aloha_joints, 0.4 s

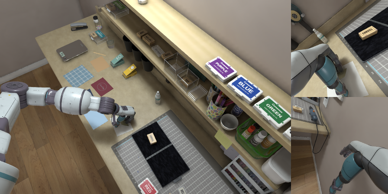R joints -11 17 -20 143 -8 -84 26, 360 -126 76, 0 0 -100, 100 0 0, 119, tips 21 -14 152, 30 130 154, 6 130 155. L joints -42 48 36 110 38 -55 43, 301 704 22, -9 -7 -99, -75 -65 11, 46, tips 17 13 151, 29 -51 144, 7 -54 141. Torso joints 556. Camera 552 147 1173, -12 55 -83, 98 19 -2
[-0.732, 0.845, 0.633, 1.925, 0.663, -0.959, 0.743, 0.38, 0.017, 0.013, 0.151, 0.029, -0.051, 0.144, 0.007, -0.054, 0.141, -0.185, 0.305, -0.352, 2.497, -0.139, -1.474, 0.455, 1.00, 0.021, -0.014, 0.152, 0.030, 0.130, 0.154, 0.006, 0.130, 0.155, 0.556]

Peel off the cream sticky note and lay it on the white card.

[-0.731, 0.844, 0.629, 1.924, 0.661, -0.956, 0.743, 0.52, 0.011, 0.027, 0.145, 0.029, -0.054, 0.143, 0.007, -0.054, 0.141, -0.184, 0.305, -0.352, 2.497, -0.139, -1.475, 0.455, 1.00, 0.021, -0.014, 0.152, 0.030, 0.130, 0.154, 0.006, 0.130, 0.155, 0.556]
